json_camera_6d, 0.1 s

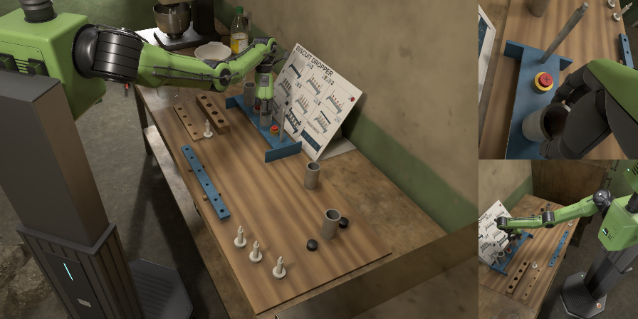R 100 -200 1461, -2 54 84, -1 84 -54, 44, tips 16 16 125, 25 76 125, 5 75 125, -10 42 56. Base. Camera 969, 0 -75 -66
{"arm": {"position": [0.100, -0.200, 1.461], "rotation": [1.000, 0.013, 0.010, -0.006, 0.839, -0.544], "gripper": 0.044, "thumb": [0.016, 0.016, 0.125], "index": [0.025, 0.076, 0.125], "middle": [0.005, 0.075, 0.125], "ring": [-0.010, 0.042, 0.056]}, "base": [0.000, 0.000, 0.000]}

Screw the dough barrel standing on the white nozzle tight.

{"arm": {"position": [0.101, -0.201, 1.462], "rotation": [0.988, -0.074, 0.134, 0.133, 0.845, -0.517], "gripper": 0.051, "thumb": [0.016, 0.013, 0.125], "index": [0.025, 0.080, 0.125], "middle": [0.005, 0.080, 0.125], "ring": [-0.010, 0.042, 0.057]}, "base": [0.000, 0.000, 0.000]}
